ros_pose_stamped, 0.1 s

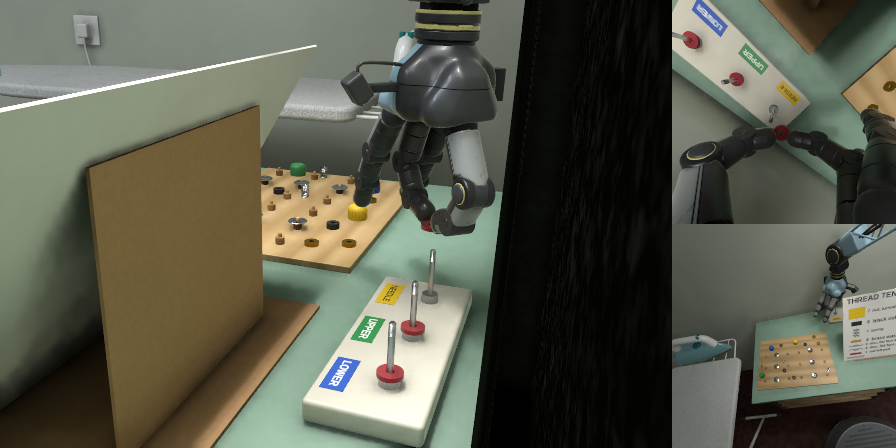R 798 59 859, 0 0 -100, -57 82 0, 12, tips 0 -22 159, 30 106 171, 0 14 160, -30 109 170. Camera 843 -566 1077, -21 92 -34, 97 23 2
pose: {position: {x: 0.7983, y: 0.0594, z: 0.8591}, orientation: {x: 0.299, y: -0.954, z: 0.000, w: 0.002}}
gripper: {position: 0.0125}
thumb: {thumb_x: 0.0000, thumb_y: -0.0219, thumb_z: 0.1585}
index: {index_x: 0.0303, index_y: 0.1056, index_z: 0.1708}
middle: {middle_x: 0.0000, middle_y: 0.0139, middle_z: 0.1602}
ring: {ring_x: -0.0303, ring_y: 0.1089, ring_z: 0.1696}

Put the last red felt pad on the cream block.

pose: {position: {x: 0.8031, y: 0.0438, z: 0.8512}, orientation: {x: 0.298, y: -0.955, z: 0.002, w: 0.001}}
gripper: {position: 0.0000}
thumb: {thumb_x: 0.0000, thumb_y: -0.0188, thumb_z: 0.1572}
index: {index_x: 0.0303, index_y: 0.1053, index_z: 0.1710}
middle: {middle_x: 0.0000, middle_y: 0.0093, middle_z: 0.1582}
ring: {ring_x: -0.0303, ring_y: 0.1142, ring_z: 0.1655}
